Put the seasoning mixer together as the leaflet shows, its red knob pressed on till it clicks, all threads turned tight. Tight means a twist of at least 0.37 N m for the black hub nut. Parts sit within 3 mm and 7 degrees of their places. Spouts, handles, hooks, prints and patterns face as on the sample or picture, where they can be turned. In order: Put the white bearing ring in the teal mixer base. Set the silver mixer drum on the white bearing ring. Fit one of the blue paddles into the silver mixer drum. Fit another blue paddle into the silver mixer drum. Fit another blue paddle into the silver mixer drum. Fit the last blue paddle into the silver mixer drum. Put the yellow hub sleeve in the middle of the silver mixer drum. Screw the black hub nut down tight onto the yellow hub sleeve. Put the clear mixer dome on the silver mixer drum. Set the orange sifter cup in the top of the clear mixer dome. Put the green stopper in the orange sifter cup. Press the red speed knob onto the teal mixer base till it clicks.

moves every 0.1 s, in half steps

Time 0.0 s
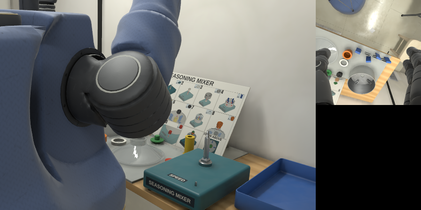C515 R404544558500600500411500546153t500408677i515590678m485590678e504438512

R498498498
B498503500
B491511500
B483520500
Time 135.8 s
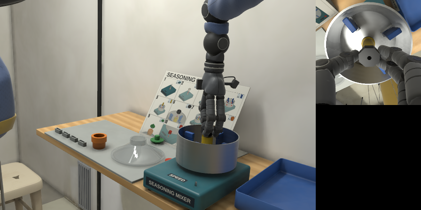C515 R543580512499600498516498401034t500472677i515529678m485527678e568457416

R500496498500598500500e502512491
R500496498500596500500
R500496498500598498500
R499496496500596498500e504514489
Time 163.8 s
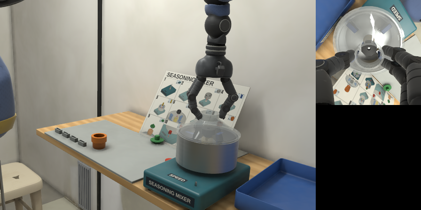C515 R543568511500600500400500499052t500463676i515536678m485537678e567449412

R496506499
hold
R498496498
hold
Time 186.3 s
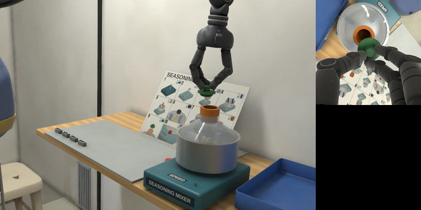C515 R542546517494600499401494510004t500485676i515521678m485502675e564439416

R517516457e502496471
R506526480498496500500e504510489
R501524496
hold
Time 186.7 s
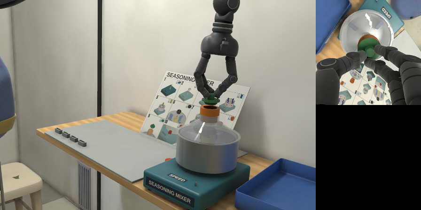C515 R544552513493600497400493507004t500485676i515521678m485502675e564439411

hold
R495496497
R495496497
hold
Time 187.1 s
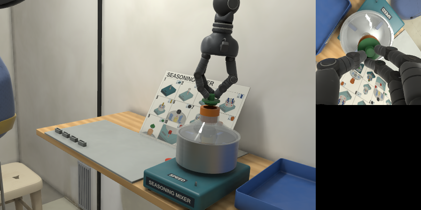C515 R544552513493600497400494507004t500485676i515521678m485502675e564439411

hold
R496502501
R496506501
R496506501
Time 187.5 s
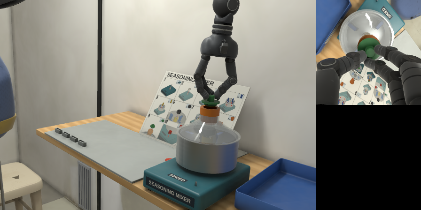C515 R544553513493600497400494507004t500485676i515521678m485502675e564440412

R496506499
R496506499
R496506499
R496508499
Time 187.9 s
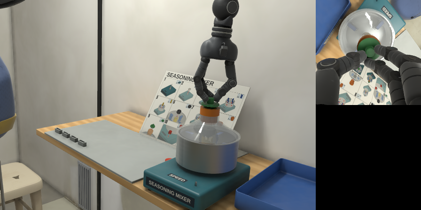C515 R544555513493600497400494507004t500485676i515521678m485502675e565441412

R498508498
R498508498
R498512498
R498516498
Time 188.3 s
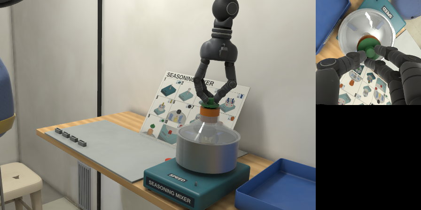C515 R544556513493600497400494507003t500486675i515521678m485502675e565441413

R498518498
R496520499t500508497i500490497
R496522499
R498498500
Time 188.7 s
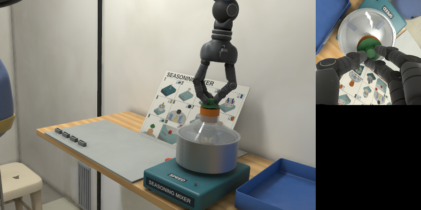C515 R544556513493600497400494507003t500486674i515521677m485502675e565442413

R496496499
R496500499
hold
hold
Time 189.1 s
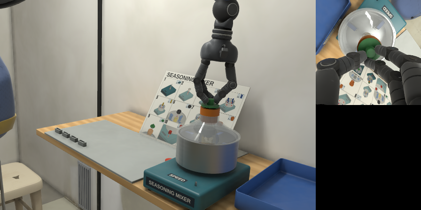C515 R544556513493600497400493507003t500486675i515522678m485502675e565442413

hold
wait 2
R495500497
R495504497
R497508497
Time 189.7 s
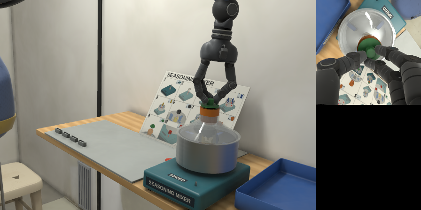C515 R544556513493600497400494507003t500486675i515522678m485502675e565442412

R497512497
R497516497
R497520497
R495524497
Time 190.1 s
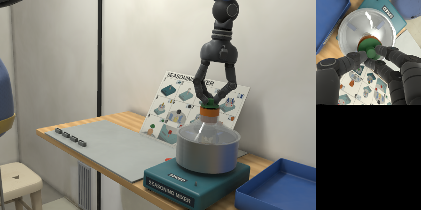C515 R544557513493600497400494507003t500487674i515522677m485502675e565442412

R495528497
R495530497
R495530497
R495530497
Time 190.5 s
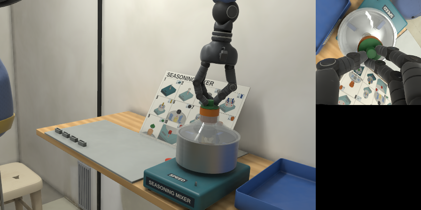C515 R544558513494600497400494507002t500488673i515522677m485502675e565443413

hold
hold
R495510497t500504499i500492499
R495494497t500501500i500498500
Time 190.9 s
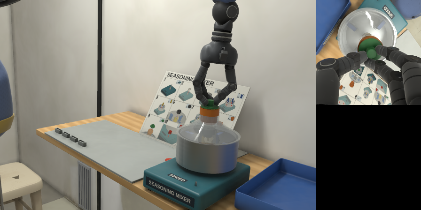C515 R544558513494600497400494507003t500487674i515523677m485502675e565443413

R495492497t500499500i500501500m500501500
Rt500498499i500502499m500503500
Rt500497499i500503499m500504500
R493494497t500494500i500505500m500508501
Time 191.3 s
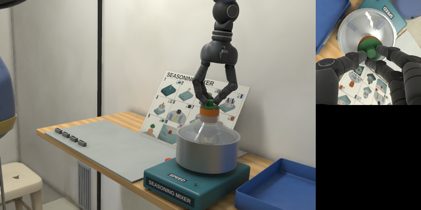C515 R544557513493600497400494507008t500485673i515525677m485504675e565443412

Rt500483502i500514501m500525503e498494502
R496494501t500479503i500518501m500528503
R498486500t500483502i500513501m500525502
R498476498t500490501i500504500m500515500
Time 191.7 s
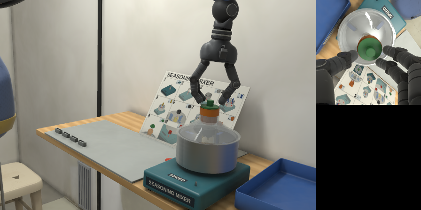C515 R544556513493600497400494507048t500465676i515541678m485530678e565441412

R498466498i500497500m500507500
R496464499m500503500
R496476499
hold
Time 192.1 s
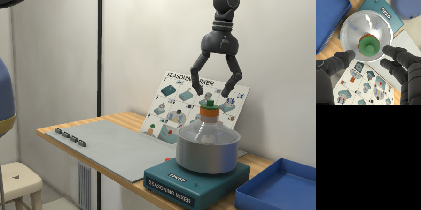C515 R544550513493600498400494507054t500461676i515539678m485537678e564439411

hold
hold
hold
R496484499500502500500
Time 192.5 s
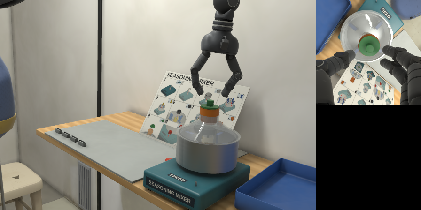C515 R544550513493600497400494507054t500461676i515538678m485537678e564439411

R492470502500506498500
R484468510500522498500
R473474518497540497500e495488522
R465488524497554497500e489476533
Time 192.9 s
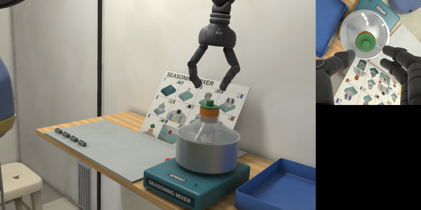C515 R541544515494600498403495524054t500461676i515538678m485537678e563437413

R460500530497560497500e486472538
R460508530497564497500e490488539
R462512529499564496500e496506538
R462518529499564496500e498514537
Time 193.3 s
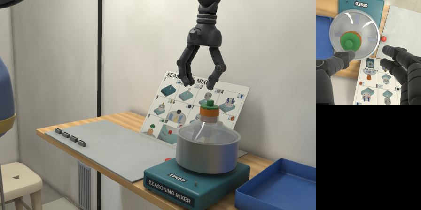C515 R533546522496600498425499566054t500461676i515538678m485537678e561433422

R462520529499564496500e497516542
R462522529502564498500e497518540
R460526532502564498500
R462534529502564498500
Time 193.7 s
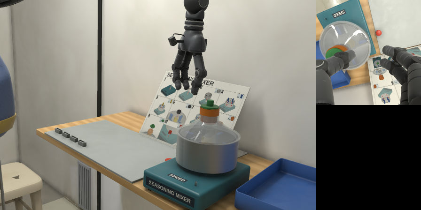C515 R526552529498600499464500593054t500461676i515538678m485537678e560436432

R460544530500566498500
R460558530502564498500e495536550
R462574529502562498500e495540550
R472592521502546498500e498554546
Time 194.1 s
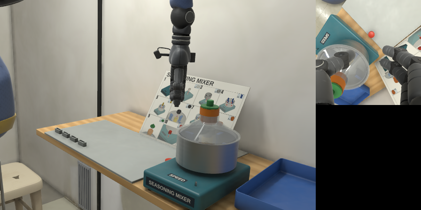C515 R517565536499600499512501599054t500461676i515538678m485537678e558443444

R480610511502530498500e503568538
R488622503502514500500e505574530
R496620499e507580521
R497604497e507580513
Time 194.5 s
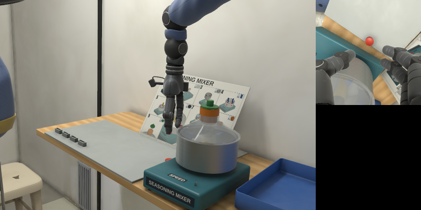C515 R515591538500600499526501597054t500461676i515538678m485537678e558457452

R497586497
R498562498
R498538498
R498518498
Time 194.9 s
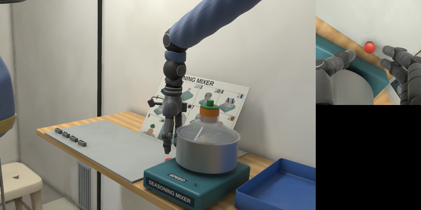C515 R515606538500600499526501597054t500461676i515538678m485537678e559468454

hold
hold
hold
R498512498t500504500i500495500m500496500
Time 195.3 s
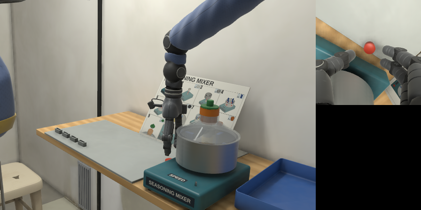C515 R515607538500600500525500597054t500461676i515538678m485537678e559469454

R500528498
R500538498t500504500m500496500
R498540500t500504500i500496500m500496500e496522511
R498532498t500504500i500496500m500496500
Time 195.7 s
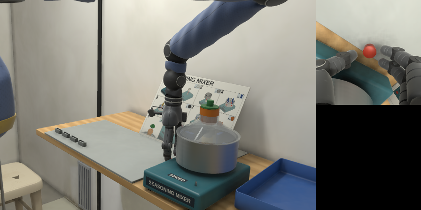C515 R516615538500600499525501597045t500466676i515533678m485533678e558473456

R498520500t500504500i500496500m500496500
R496508499t500504500i500496500m500496500
Rt500504500i500496500m500496500
R498496498t500504500i500496500m500496500
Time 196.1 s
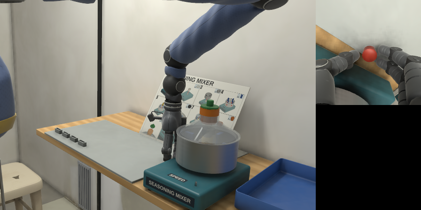C515 R515618538500600500525500597035t500471676i515528678m485528678e558475457

Rt500504500i500496500m500496500
Rt500504500i500496500m500496500
Rt500504500i500496500m500496500
Rt500504500i500496500m500496500
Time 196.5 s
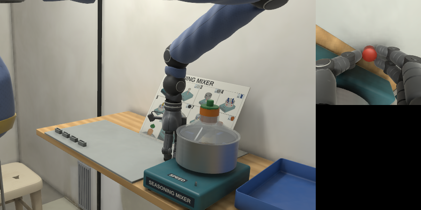C515 R516618538500600500525500597026t500475676i515524678m485523678e558475456

Rt500501500i500496500m500496500
Ri500501500m500501500
Rt500505498i500497499m500497499
Rt500511496i500493498m500494498
Rt500515495i500489497m500490497
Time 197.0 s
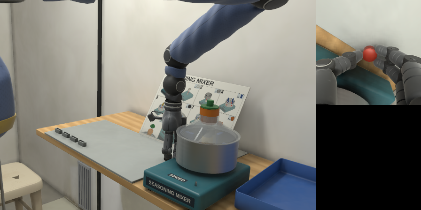C515 R516618538500600500525500597022t500478676i515523678m485522678e558475456

Rt500513496m500490497
Ri500489497m500489497
R498490498i500489496
R498476498t500513495
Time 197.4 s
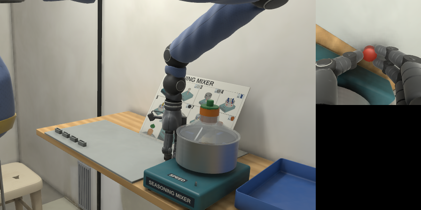C515 R516617538500600500525500597021t500478676i515522678m485521678e558474456

R498450498
R496418501e505456485
R496392501e504442481
R496376501e503436477
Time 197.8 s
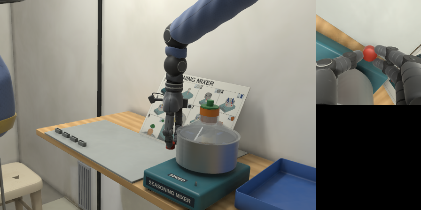C515 R516598538500600501525499597021t500478676i515522677m485521678e559465452

R499372494498498500500e502436473
R501372485498492500500e504436464
R508384461498476500500e510444444
R515408431498456498500e517454420
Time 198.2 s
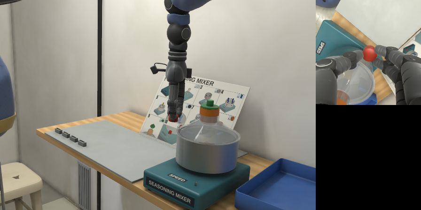C515 R517573532500600501513499599021t500478676i515522677m485521678e561451443

R522430407500442498500e521470401
R523454394500434500500e522484388
R524472390498428500500e521500386
R524486388498428500500e517510385
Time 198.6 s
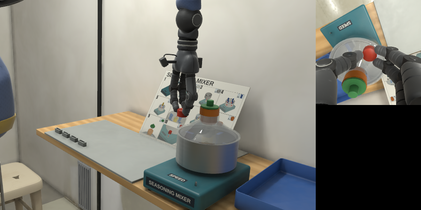C515 R523564509500600502463499593021t500478676i515522677m485521678e565447418

R522496390498430498500
R522504390498430498500
R523518392498430498500
R524536396498434498500e505552384
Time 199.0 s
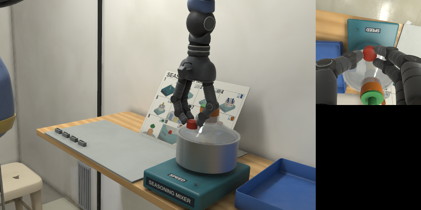C515 R528566488500600502425499566021t500478676i515522677m485521678e568453392

R519562412498444498500e501550405
R512588436500460500500e498550439
R505600466500478498500
R501602485498490498500
